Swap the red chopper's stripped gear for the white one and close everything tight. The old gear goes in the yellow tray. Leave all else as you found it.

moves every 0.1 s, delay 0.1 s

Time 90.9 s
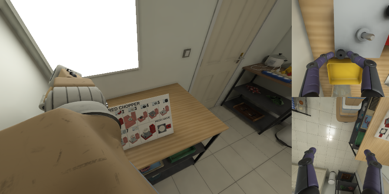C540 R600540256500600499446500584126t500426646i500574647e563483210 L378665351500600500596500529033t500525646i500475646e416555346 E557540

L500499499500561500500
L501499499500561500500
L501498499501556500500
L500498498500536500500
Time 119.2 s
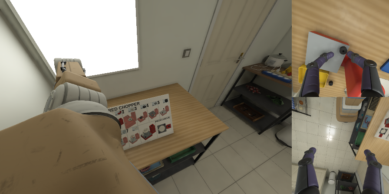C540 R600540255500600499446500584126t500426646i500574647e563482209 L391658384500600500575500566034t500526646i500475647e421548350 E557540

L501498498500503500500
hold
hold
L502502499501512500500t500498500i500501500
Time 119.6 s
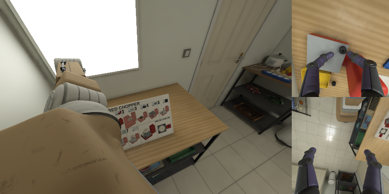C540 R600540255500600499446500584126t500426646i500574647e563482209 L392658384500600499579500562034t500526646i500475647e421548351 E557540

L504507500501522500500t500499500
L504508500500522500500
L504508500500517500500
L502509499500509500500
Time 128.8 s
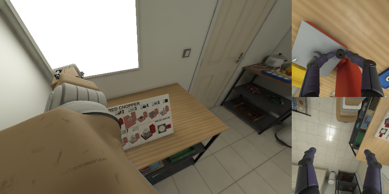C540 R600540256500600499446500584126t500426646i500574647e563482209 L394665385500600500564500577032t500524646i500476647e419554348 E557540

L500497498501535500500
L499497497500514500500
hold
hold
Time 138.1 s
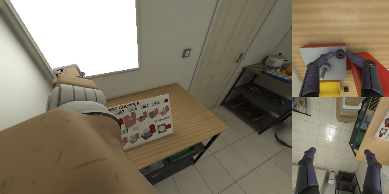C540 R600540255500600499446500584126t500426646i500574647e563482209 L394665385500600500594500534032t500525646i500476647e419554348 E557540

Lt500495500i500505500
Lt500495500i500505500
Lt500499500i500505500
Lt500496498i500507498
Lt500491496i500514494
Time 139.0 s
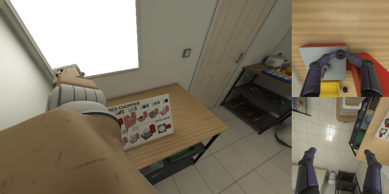C540 R600540255500600499446500584126t500426646i500574647e563482209 L394665385500600500592500538019t500518645i500483646e419554348 E557540

L500497497500448499500
L500497497500446500500
L500497497500445500500
L500497497500446500500
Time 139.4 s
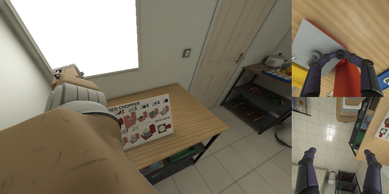C540 R600540255500600499446500584126t500426646i500574647e563482209 L394665385500600500541500591019t500518646i500482646e419554348 E557540

L500497497500447500500
L500497498500446500500
L500497498500445500500
L501497497500451500500
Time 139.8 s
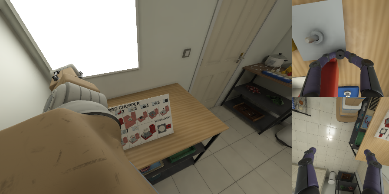C540 R600540255500600500446500584126t500426646i500574647e563482209 L393665385500600500464500593019t500518646i500482646e418555347 E557540

L501497497500469500500
L500498497500487500500
hold
hold
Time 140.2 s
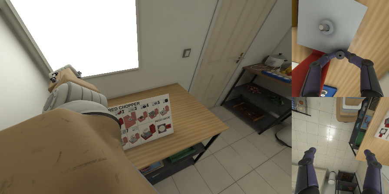C540 R600540256500600499446500584126t500426646i500574647e563482209 L394665385500600500432500573019t500518646i500482646e417555347 E557540

Lt500491497i500515495
L500497498500503500500t500497499i500505499
L501497498500512500500t500501500i500499500
L501498498501523500500t500503500i500497500
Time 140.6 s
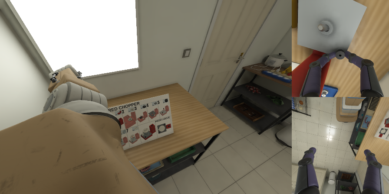C540 R600540256500600499446500584126t500426646i500574647e563482209 L393665385500600500435500576021t500518646i500481647e417555347 E557540

L500498497501539500500t500504500i500496500
L500497497500553500500
L500497498500559500500
L500497498500561500500t500501500
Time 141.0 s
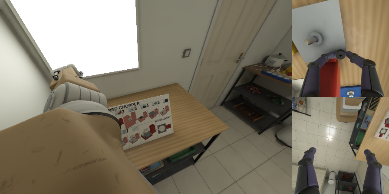C540 R600540256500600499446500584126t500426646i500574647e563482209 L394665385500600500491500600028t500523646i500477647e418554347 E557540

L500497497500561500500t500501500i500499500
L500497497501560500500t500501500
L500498498501561500500t500501500
L500498498500555500500
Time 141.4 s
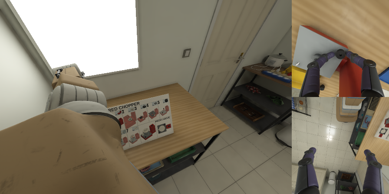C540 R600540255500600499446500584126t500426646i500574647e563482209 L394665385500600500571500570031t500524646i500476647e419554348 E557540

L500498498500536500500
L500497498500514500500
hold
hold
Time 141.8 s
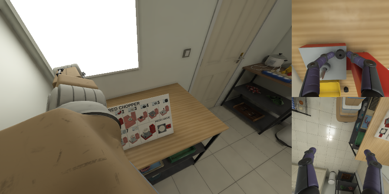C540 R600540255500600499446500584126t500426646i500574647e563482209 L394665385500600500594500533031t500524646i500476647e419554348 E557540

Lt500495500i500506500
hold
Lt500495500i500506500
Lt500498500i500503500
Lt500496498i500508497
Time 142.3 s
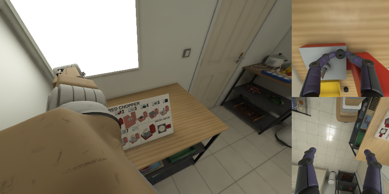C540 R600540255500600499446500584126t500426646i500574647e563482209 L394665385500600500594500534023t500520646i500481647e419554349 E557540

Lt500491496i500515494
L500498498500496500500t500487495i500520491
L500498498500478500500i500519492
L500497498501459500500
L500497497501449500500
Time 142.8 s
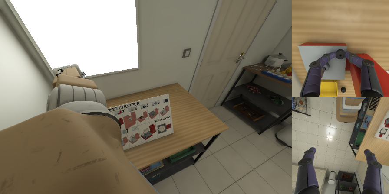C540 R600540255500600499446500584126t500426646i500574647e563482209 L394665385500600500589500545019t500518645i500482646e419554348 E557540

L500497498500447500500
L500497498500447500500
L500497498500445500500
L500497498500445500500
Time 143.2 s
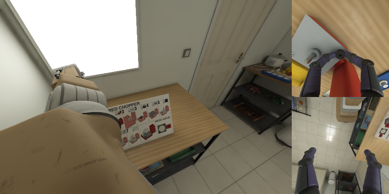C540 R600540255500600499446500584126t500426646i500574647e563482209 L394665385500600500533500594019t500518645i500482646e419554348 E557540

L500497497500445500500
L500497497501447500500
L500497497501450500500e494504495
L500497497500469500500
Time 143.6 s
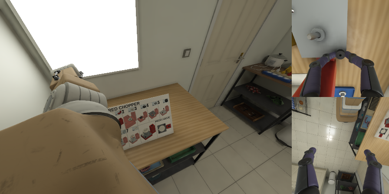C540 R600540256500600499446500584126t500426646i500574647e563482209 L394665385500600500455500589019t500518645i500482646e418554347 E557540

L500496497500488500500
L500497498500498500500
hold
hold
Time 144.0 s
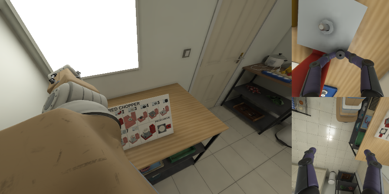C540 R600540256500600499446500584126t500426646i500574647e563482209 L394665385500600500432500574019t500518645i500482646e417556346 E557540

Lt500491497i500514495
L500497497500502500500t500497499i500505499
L500497497500511500500t500501500i500499500
L500497497500523500500t500503500i500497500
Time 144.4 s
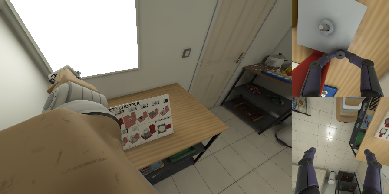C540 R600540256500600500446500584126t500426646i500574647e563482209 L394665385500600500433500574020t500519645i500482646e417556346 E557540

L500497497500540500500t500504500i500496500
L500497497500553500500
L501497498500559500500
L501497498501560500500t500501500i500498500
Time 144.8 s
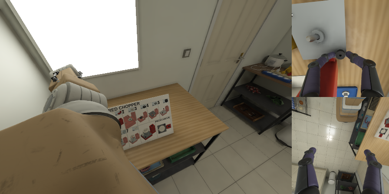C540 R600540256500600499446500584126t500426646i500574647e563482209 L393665385500600500480500598028t500523646i500478647e418555347 E557540

L500498497501561500500t500501500
L500498497500560500500
L500498498500559500500
L500497498500556500500
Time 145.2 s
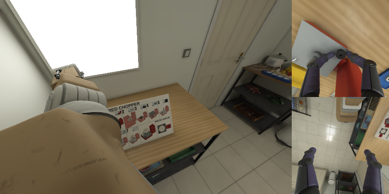C540 R600540255500600499446500584126t500426646i500574647e563482209 L394665385500600500563500577031t500524646i500476647e419554348 E557540

L500497498500536500500
L500498498500513500500
hold
hold
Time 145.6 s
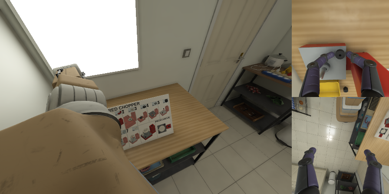C540 R600540255500600499446500584126t500426646i500574647e563482209 L394665385500600500594500534031t500524646i500476647e419554348 E557540

L500497498t500496501i500505500
hold
Lt500495500i500505500
Lt500494500i500505500
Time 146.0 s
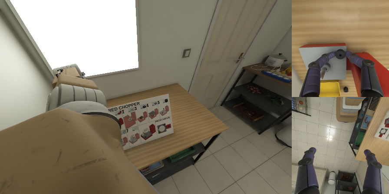C540 R600540255500600499446500584126t500426646i500574647e563482209 L394665385500600500594500534024t500521646i500480647e419554348 E557540

Lt500497500i500502500
Lt500495498i500508497
Lt500491496i500515494
Lt500487494i500520491
L500497498500497500500i500519492
L500497498500479500500t500487495
L500497498501459500500t500487495i500519493
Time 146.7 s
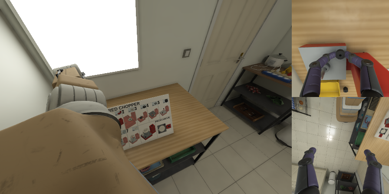C540 R600540255500600499446500584126t500426646i500574647e563482209 L394665385500600500594500535019t500518646i500482646e419554348 E557540

L499497498501448500500
L499497498500446500500
L500497498500445500500
L500497497500447500500
